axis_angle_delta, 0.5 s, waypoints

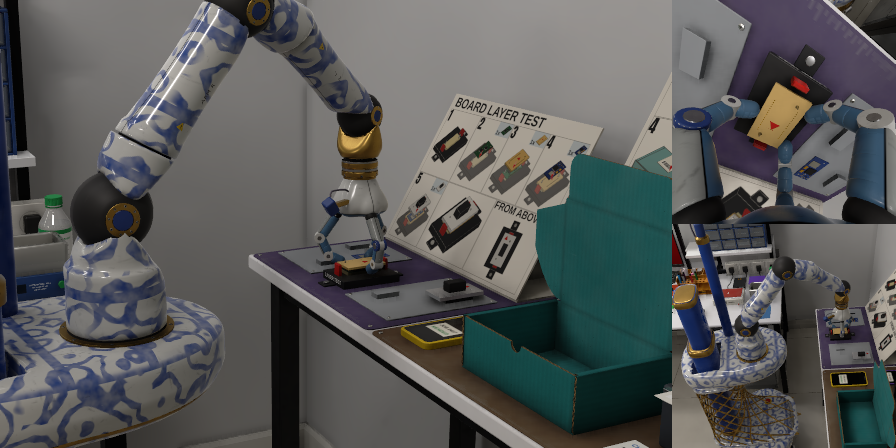R 510 51 22, -1 -4 -100, 10 99 -4, 52, tips 0 -38 138, 27 17 133, -26 17 133. Camera -503 -1417 558, 53 81 -25, 84 -55 1

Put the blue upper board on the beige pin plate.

position: 0.2 0.3 2.3; rotation: 0.86 0.51 0.00 0.3; gripper: 6.2; thumb: 0.0 -0.1 0.3; index: 0.6 0.2 0.8; middle: -0.7 0.3 0.8
